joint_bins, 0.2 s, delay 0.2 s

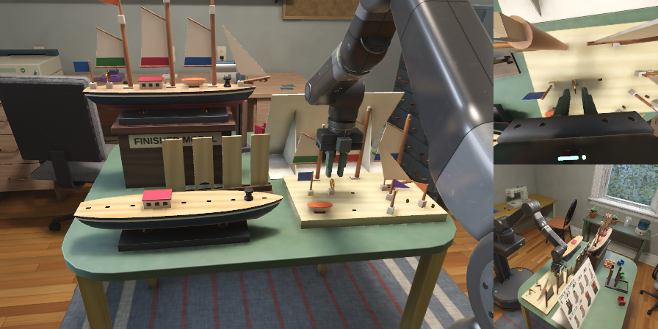R joints 3 63 60 0 57 2, 673 -102 97, 0 0 -100, -9 -100 0, 22. Torso joints 511. Base. Camera -97 303 524, 88 -18 -44, -19 -98 2

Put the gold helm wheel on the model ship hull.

128 133 127 128 123 128 50 128 128 128 128
